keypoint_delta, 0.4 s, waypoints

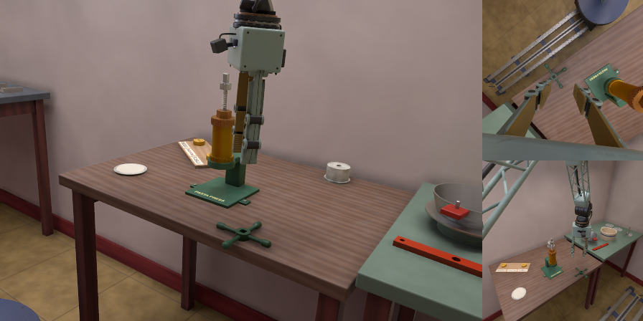R 25 244 843, -2 100 1, -24 -2 97, 62. Camera 1198, 2 31 95, 100 -7 0

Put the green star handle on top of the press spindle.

R507634466501498497509501498
